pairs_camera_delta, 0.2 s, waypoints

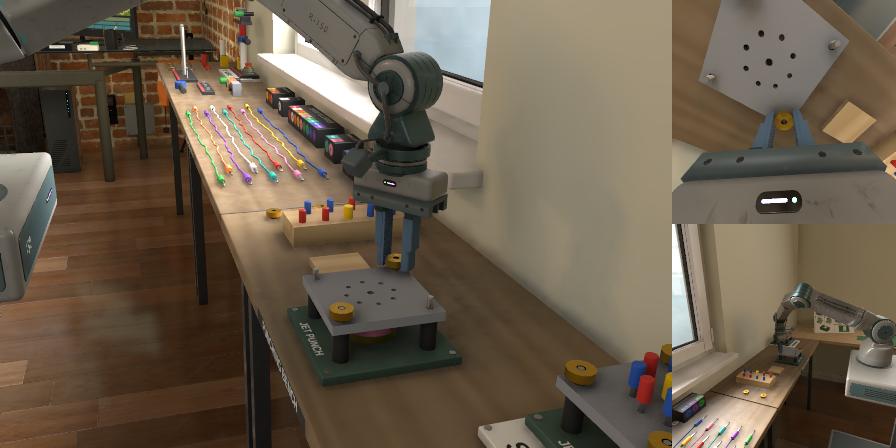R 78 44 871, -2 94 35, -80 -23 55, 25. Base. Camera 428, 2 -94 -35

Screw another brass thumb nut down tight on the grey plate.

position x=+1 y=+1 z=+1 rotation rx=-0.5 ry=+24.8 rz=+9.3 grip=-25 | base forward=+0 left=+0 turn_left=+0.0
